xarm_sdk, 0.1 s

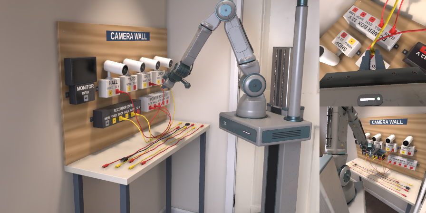R 391 -363 292, 10 -88 -47, 60 43 -68, 11. Base. Camera 1076 1418 542, -34 -92 -19, -94 35 0
arm.set_servo_cartesian([391.3, -363.4, 292.5, -124.4, 34.5, 165.3])
arm.set_gripper_position(83)
base.move(0.0, 0.0, 0.0)

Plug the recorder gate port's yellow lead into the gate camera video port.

arm.set_servo_cartesian([431.4, -381.3, 295.8, -122.8, 31.5, 170.2])
arm.set_gripper_position(0)
